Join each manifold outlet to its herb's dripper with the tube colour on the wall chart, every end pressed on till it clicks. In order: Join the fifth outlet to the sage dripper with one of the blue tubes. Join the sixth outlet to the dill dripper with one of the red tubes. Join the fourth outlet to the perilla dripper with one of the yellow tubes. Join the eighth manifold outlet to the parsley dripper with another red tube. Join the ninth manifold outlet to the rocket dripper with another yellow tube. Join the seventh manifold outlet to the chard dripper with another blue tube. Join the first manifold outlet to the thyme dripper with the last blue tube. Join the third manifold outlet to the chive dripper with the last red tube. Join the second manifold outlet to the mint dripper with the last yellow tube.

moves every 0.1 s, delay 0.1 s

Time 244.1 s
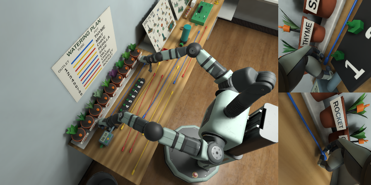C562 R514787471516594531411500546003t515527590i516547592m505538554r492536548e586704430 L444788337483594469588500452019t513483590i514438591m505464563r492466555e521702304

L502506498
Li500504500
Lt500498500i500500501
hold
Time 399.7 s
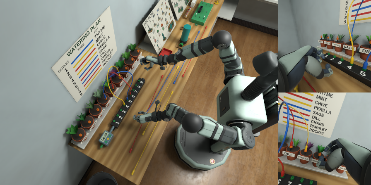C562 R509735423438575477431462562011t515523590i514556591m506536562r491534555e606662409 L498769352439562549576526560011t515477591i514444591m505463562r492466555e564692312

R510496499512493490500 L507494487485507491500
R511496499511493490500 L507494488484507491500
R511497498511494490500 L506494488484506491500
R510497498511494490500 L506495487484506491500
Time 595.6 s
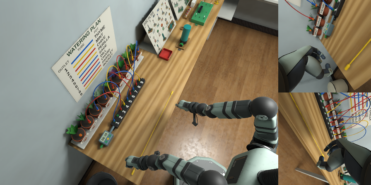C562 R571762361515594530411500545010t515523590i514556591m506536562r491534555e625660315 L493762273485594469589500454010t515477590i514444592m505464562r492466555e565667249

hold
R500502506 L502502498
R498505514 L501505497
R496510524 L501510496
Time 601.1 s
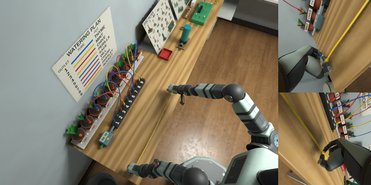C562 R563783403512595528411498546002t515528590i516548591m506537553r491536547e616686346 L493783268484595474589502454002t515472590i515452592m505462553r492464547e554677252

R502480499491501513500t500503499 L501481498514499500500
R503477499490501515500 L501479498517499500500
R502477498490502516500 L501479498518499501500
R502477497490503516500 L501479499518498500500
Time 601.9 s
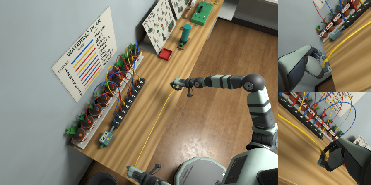C562 R563765401473596502420477556002t515528590i515548591m506537553r491536547e638679356 L494767269483597518591522465002t515472590i516452592m505462554r492464547e553667228

R502478494489505515500 L502479500518496499500
R502479492489506514500 L502480501517496499500
R502480490489507513500 L503480502517496499500
R502481487489507513500 L504481503517495498500
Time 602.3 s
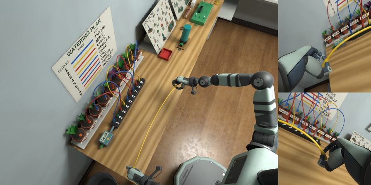C562 R562757397453588490431471566002t515528590i515548591m506537553r491536547e649678359 L494758270483590541593528476002t515472590i516452592m505462554r492464547e553665215

R501482485489508513500 L505482505517494497500
R501483484489508512500 L506482507516494497500
R501483484489508512500 L506483507516495497500
R502483485488509512500 L505483507517495497500
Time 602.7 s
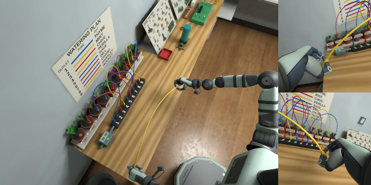C562 R562749391437576483445471578002t515528590i515548591m506537553r491536547e657677359 L496750274482578559595528491002t515472590i516452592m505462554r492464547e554665208

R501483484488509512500 L506483506517494496500
R500483482489509512500 L506483507516494496500
R499483479489509512500 L507483508516494497500
R496485471489510511500 L512483514516494496500
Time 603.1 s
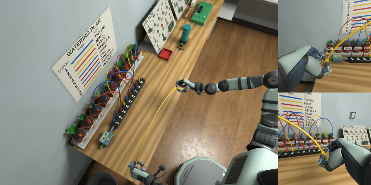C562 R562742384423561481460477589002t515528590i515548591m506537553r491536547e663677359 L498743277480563575597524506002t515472590i516452592m505462554r492464547e554665204

R491485461489510510500 L518482522516495494500
R489485456488511509500 L523483528515495493500
R489485455488511509500 L525483530514495493500
R490486457489510508500 L525484529513495493500
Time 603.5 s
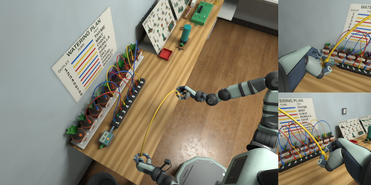C562 R558735369412546485477488597002t515528590i515548591m506537553r491536547e660672354 L506736287478547585598513518002t515472590i516452592m505462554r492464547e557662210

R491488463491509507500e460476462 L522486525512496494500
R493490471493508506500e464482464 L517489519510497495500
R495493479494506504500t500504499i501495497 L512492513507498496500
R498496488496504503500t500503499i501496497 L507495508504498498500
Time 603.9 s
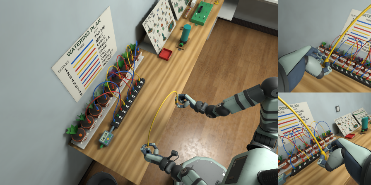C562 R554730355407535491489497599002t515528590i515548591m506537553r491536547e645662340 L514730297477536591597502524002t515472590i516452592m505462554r492464547e567657226

R500498495 L504497503502499499500
Ri501496498
hold
L500500499
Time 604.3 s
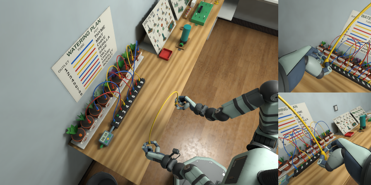C562 R553729353406533492492500600002t515527590i516548591m506537553r491536547e641660334 L515729299476534591597500525002t515472590i516452592m505462554r492464547e569657229

hold
hold
R501500500
hold
hold
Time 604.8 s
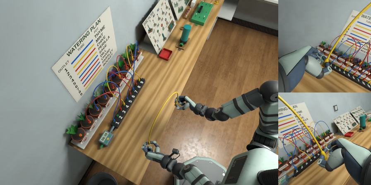C562 R553729353406533492492500600002t515527590i516548591m506537553r491536547e641660335 L515729299476534591597500525002t515472590i516452592m505462554r492464547e569657229

Lt500497499i501505497
B501504499
B504513496
B507525492
R498499496501500499500 B510536489
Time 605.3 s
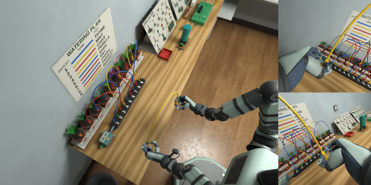C562 R553729353406533492492500600002t515527590i516548591m506537553r491536547e640660333 L514729299477534591597500525002t515472590i516452591m505462554r492464547e567657228

B513546486
B516554484
R500500499 B518560482
B519564481
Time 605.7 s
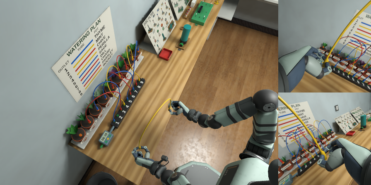C562 R542729344406534496496499600002t515527590i516548591m506537553r491536547e628660321 L500729292480534592598500521002t515472590i516452591m505462554r492464547e551657219

B520565480
B520564480
B518560481
B516555483
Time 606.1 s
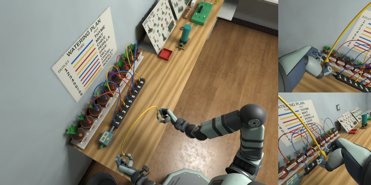C562 R524729333406534502502499600002t515527590i516548591m506537553r491536547e610660306 L480729283486534593599500515002t515472590i516452591m505462554r492464547e528657208

B514548486
B512538489
B508527492
B504515495
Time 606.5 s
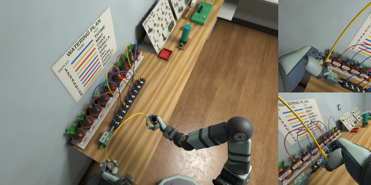C562 R511729325406534506506499600002t515527590i516548591m506537553r491536547e596660294 L465729277490534594599500511002t515472590i516452591m505462554r492464547e510657200

hold
hold
hold
hold
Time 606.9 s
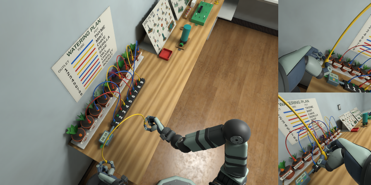C562 R509729324406534507507499600002t515527590i516548591m506537553r491536547e593660292 L463729276490534594599500510002t515472590i516453591m505462554r492464547e506657199

hold
hold
hold
hold
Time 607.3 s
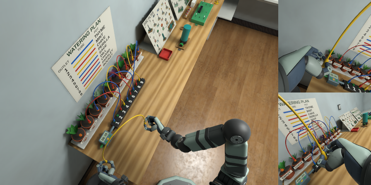C562 R509729324406534507507499600002t515527590i516548591m506537553r491536547e593660292 L462729276490534594599500510002t515472590i516453591m505462554r492464547e506657199

hold
hold
hold
R498504503500501500500 L495501501500498500500
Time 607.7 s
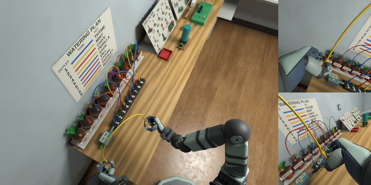C562 R509729324406534507507499600002t515527590i516548591m506537553r491536547e593660292 L463729276490534594599500510002t515472590i516453591m505462554r492464547e506657199

R495510508500502500500t501506498i501494496 L489503503500496500500t501494498i501507496
R490518514500504501500i501493496 L480506507500493500500
R486523519500505501500t500507498 L473507510500491500500t500493498i501508496m500500499
R482529523500507501500t500507498 L465509512500488500500
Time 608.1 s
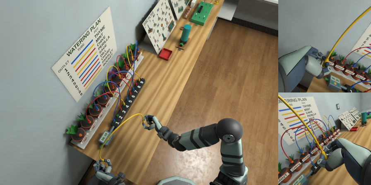C562 R506735328406533510511499599002t515528590i516547591m506537553r491536547e587663294 L456731278484534593598500517002t515472590i515453591m505462554r492464547e505658203

R481533527500508501500 L460511513500486500500
R480536528500508502500t501507497i502492495 L458512514500485499500t501492497i502509494
R479535528500507502500i502492496 L458512515500486499500t501490496i502510493
R479533524500506501500t501508497i502491495 L462512516500488500500t502489495i503511492
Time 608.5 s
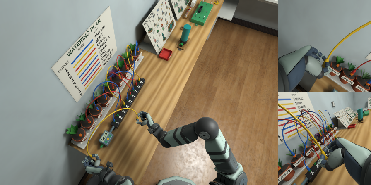C562 R498749340407532520521500598002t515528590i516547591m506537553r491536547e572675299 L439736284466534588593499536002t515472590i516453592m505462553r492464547e501666215

R478530521500505501500t501510496i501489493 L468513518500490500500t502488494i502513491
R477527517t501511495i500488492 L475514521500493500500t502486493i502514490
R477525515t501507497i499492495 L480515524t501488494i503513491
R477523513t502508497 L484516524t500492497i502509495r500500499
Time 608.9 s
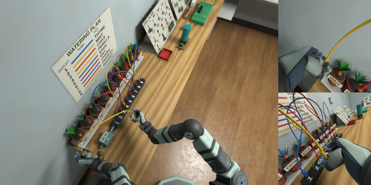C562 R488762349408531525526500596001t515528590i516547591m506537553r491536547e562690303 L425742293456535583588499547001t515472590i515453591m505462553r492464547e496677225

R478521511t501510496i501490493 L487515523t500494497i502508495
R482517508t502511495i501488492 L490512518t500494498
R488512505t501510496i500489493 L493508513
R494505502t501506497i500492495 L498503506
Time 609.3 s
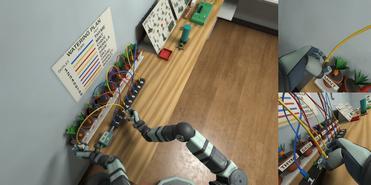C562 R479770354408531525526500596001t515528590i516547591m506537553r491536547e555701303 L420748302456535583588499547002t515472590i517453592m505462553r492464546e493688232

R499501500t501506498
hold
Ri502493496
hold
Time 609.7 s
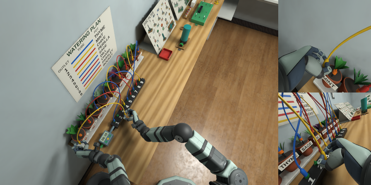C562 R478771354408531525526500596002t516528591i515547591m506537553r491536547e554703303 L419749303456534583588499547002t515472591i517453592m505462553r492464546e493690233

hold
hold
hold
Lt502493497
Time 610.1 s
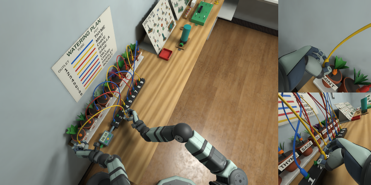C562 R478772354408531525526500596002t515528591i517547591m506537553r491536547e554703303 L419749303456534583588499547002t515472591i517453592m505462553r492464546e493690233

hold
hold
hold
hold
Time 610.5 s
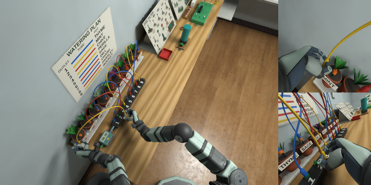C562 R478772354408531525526500596002t515528591i517547591m506537553r491536547e554703303 L419749303456534583588499547002t516472590i517453592m505462553r492464546e493690233

hold
hold
hold
hold
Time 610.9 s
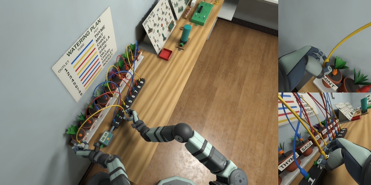C562 R478771354408531525526500596002t515528591i517547591m506537553r491536547e554703303 L419749303456534583588499547002t516472590i517453592m505462553r492464546e493690233

hold
hold
hold
L499500504500499500500
L497500509
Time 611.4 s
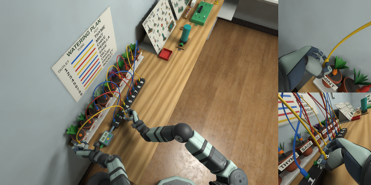C562 R478771354408531525526500596002t515528591i517547591m506537553r491536547e554703303 L419749303456534583588499547002t516472590i517453592m505462553r492464546e493690233

L496501515500500498500
L494501518
L494502520500500497500
L494502520
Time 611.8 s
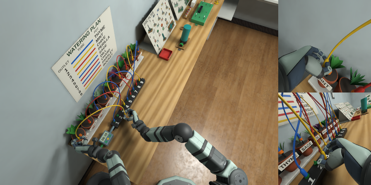C562 R478772354408531525526500596002t515528591i517547591m506537553r491536547e554703303 L417750310456535583588497548002t516472590i517453592m505462553r492464546e493695235

L495501517500500498500
L497501511
L499499505
hold
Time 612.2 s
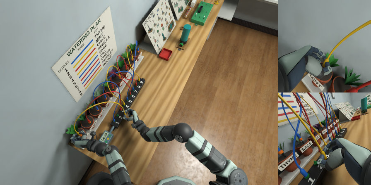C562 R478772354408531525526500596002t515528591i517547591m506537553r491536547e554703303 L415751317457537583588495548002t516472590i517453592m505462553r492464546e493703239

hold
hold
hold
hold
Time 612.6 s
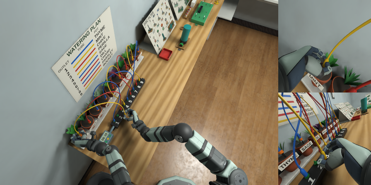C562 R478771354408531525526500596002t515528591i517547591m506537553r491536547e554703303 L415751317457537583588495548002t516472590i517453592m505462553r492464546e493704239

hold
L501502498
L501505498
L501506498
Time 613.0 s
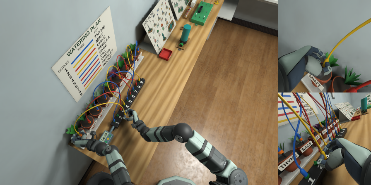C562 R478771354408531525526500596002t515528591i517547591m506537553r491536547e554703303 L415751317457537583588495548002t516472590i517453592m505462553r492464546e493704239

Rt502507497 L501505498
L501504498
L501504498500500502500
L501504499500500503500
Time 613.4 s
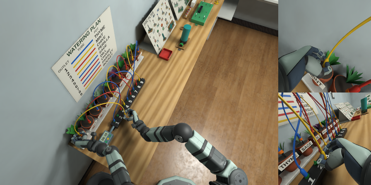C562 R478771354408531525526500596002t516528591i517547591m506537553r491536547e554703303 L415753317457537583588495548002t516472590i517453591m505462553r492464546e493705239

L502504499t501492497
L502504499500500501500t501490496i500510494
Lt501489495i500511493
Lt501487494i500513491
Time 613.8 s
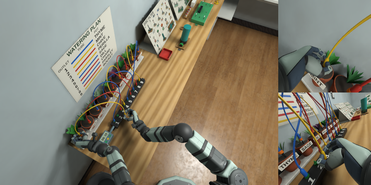C562 R478771354408531525526500596002t516528591i517547591m506537553r491536547e554703303 L415754317456535583588498548001t517472590i519453591m505462553r492464546e493707240

Lt501486493i499514490
Lt502485492i501515489
hold
Lt501485493i503515490
